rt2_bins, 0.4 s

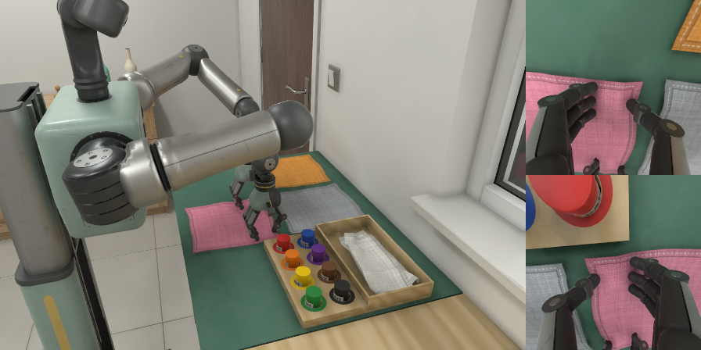R 434 73 18, -1 0 -100, -100 0 1, 40, tips 0 -29 144, 23 32 146, 0 29 146, -23 30 146. L 431 255 17, -1 0 -100, 100 0 -1, 44, tips 0 28 144, 23 -31 146, 0 -33 146, -23 -33 146. Base. Camera 174 -890 721, 23 86 -46, 96 -27 -2

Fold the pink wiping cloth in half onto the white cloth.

0 131 128 128 128 128 128 229 128 134 127 128 123 127 128 122 127 128 122 127 132 128 128 128 128 128 227 128 123 126 128 134 127 128 134 127 128 133 127 128 128 128
